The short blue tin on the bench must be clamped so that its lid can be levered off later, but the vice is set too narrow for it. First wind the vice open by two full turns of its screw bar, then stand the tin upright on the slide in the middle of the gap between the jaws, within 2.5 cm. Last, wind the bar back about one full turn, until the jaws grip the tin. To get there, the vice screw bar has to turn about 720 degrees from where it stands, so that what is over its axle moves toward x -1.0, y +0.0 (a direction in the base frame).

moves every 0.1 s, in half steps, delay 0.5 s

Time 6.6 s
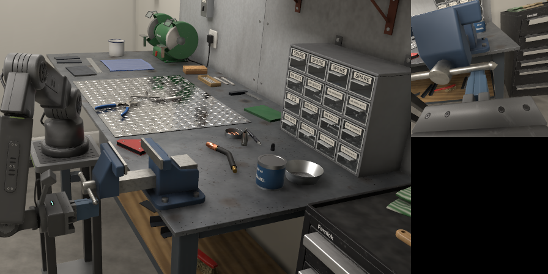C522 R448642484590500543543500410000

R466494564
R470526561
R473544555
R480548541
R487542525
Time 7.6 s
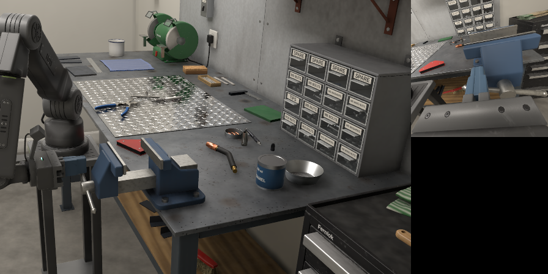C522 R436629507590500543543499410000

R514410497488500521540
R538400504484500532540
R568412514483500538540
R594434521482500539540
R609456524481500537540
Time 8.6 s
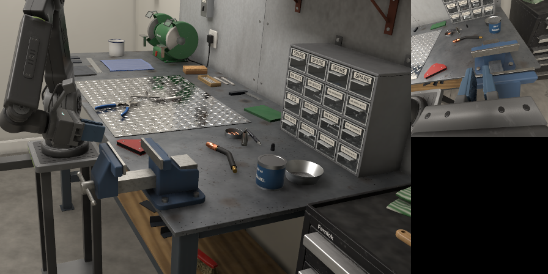C522 R448608510585533541543500410019

R622512526482500539500
R622518526482500539500
R622522526479500537500
R622526526479500537500
R622530526482500539500
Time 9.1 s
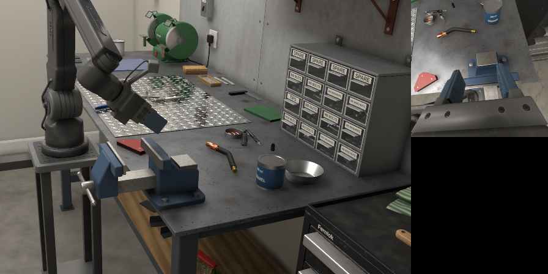C522 R480604518567566533544500410064

R620536526482500539500
R618542524482498539500
R613546523482498539500
R600548520482500532500
R585548517487500525500
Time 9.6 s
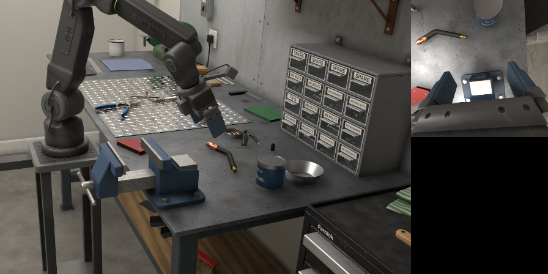C522 R512608525539590519544500410094

R560546512493500514500
R537542509
R519524504
hold
hold
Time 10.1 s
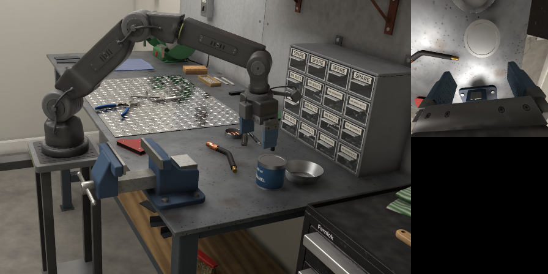C522 R543618532506600503544500410094

hold
R500524498
R497550496
R497560496
R500554498
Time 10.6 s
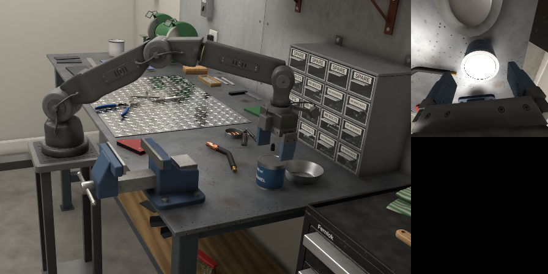C522 R552626534500600500544500410094

R500540500
R500526500
R500512502
hold
hold
R500498500500502500475
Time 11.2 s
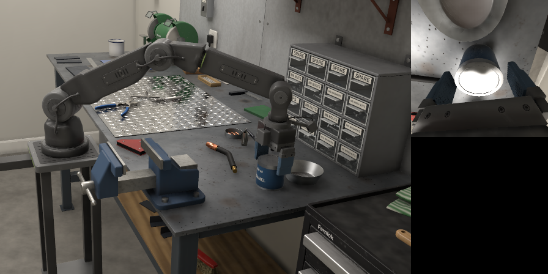C522 R552637533500600500544500410094

hold
hold
hold
hold
hold
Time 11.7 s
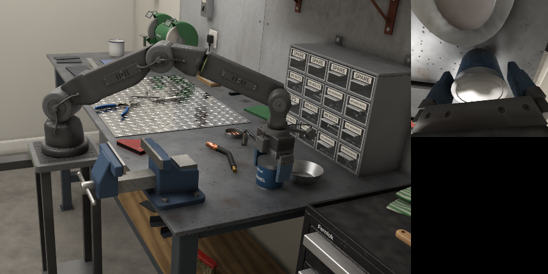C522 R552640534500600500544500410094

hold
hold
R500500500500500500493
R500500500500500500504
hold
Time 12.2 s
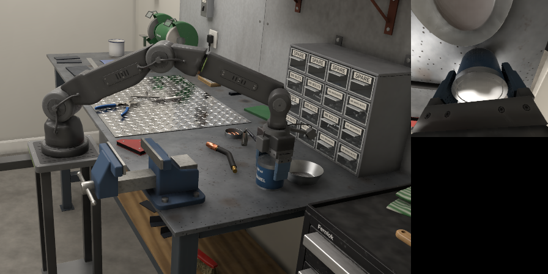C522 R552640533500600500544500410075

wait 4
R498476498
R493446497
R478414492
R459400488
R439400482
R424412477
R408428472
R400442470
R393456467
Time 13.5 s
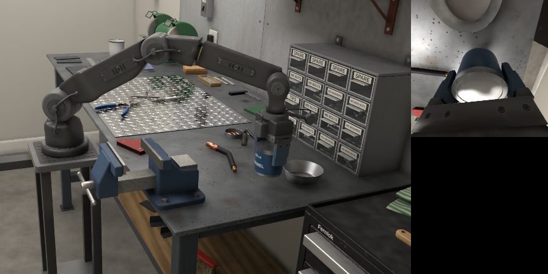C522 R548627532500600500544500410075

R389466466
R386476465
R384482465
R384490465
R384496463
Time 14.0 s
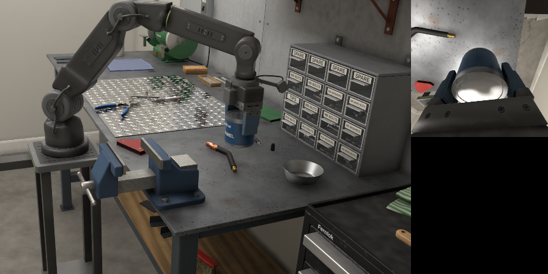C522 R525607525500600500544500410075

R384502463500502502500
R386506465
R400510470
R415514475
R441518480
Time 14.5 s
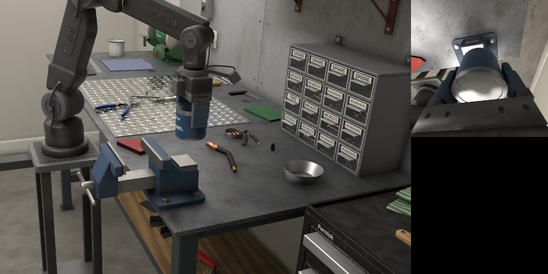C522 R494601516500600500544500410075

R465520487
R485512495
R496504499
hold
hold
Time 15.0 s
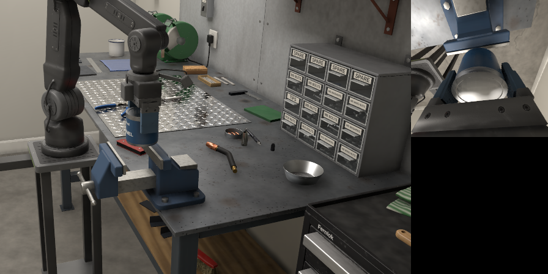C522 R468604508500600500543500410075

R502508500
R502520500
R502538500
R500552500
R500560500
R500558500
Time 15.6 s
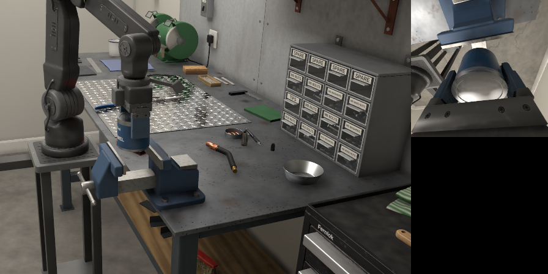C522 R465606507500600500543500410075

R500546500
R500532500
R500520500
R500512500500500500519
hold
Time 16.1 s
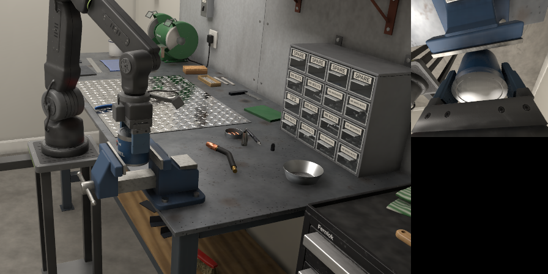C522 R465617507500600500543500410075

hold
hold
hold
hold
hold
